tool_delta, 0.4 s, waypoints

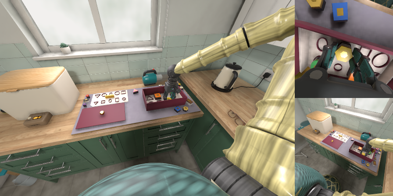R 166 525 569, 0 100 0, -98 0 -21, 46. Base. Head -20 42. Camera 581, 0 67 74, 100 0 0

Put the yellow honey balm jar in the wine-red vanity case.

R500500504500500500490 B500500500
